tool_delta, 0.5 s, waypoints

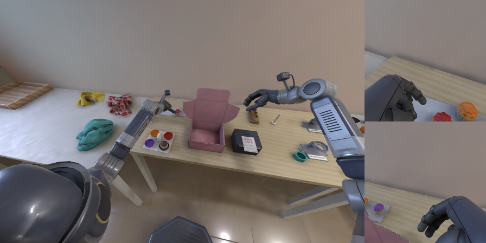R 321 363 477, -56 82 10, 18 0 98, 26, tips 15 26 124, 23 67 125, 6 67 125, -10 40 66, -21 39 59. L -66 500 628, 61 73 32, 45 1 -89, 38, tips 15 -10 125, 15 -83 125, 6 -44 75, -10 -40 66, -22 -39 60. Base. Camera 578, 0 70 71, 100 0 0

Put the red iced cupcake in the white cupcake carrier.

R500500500500500500501t500500500i500500500m500499500r500500500l501500501 L498491557500500500502t500501500i500499500m500500500r501500500l501500500 B500500500
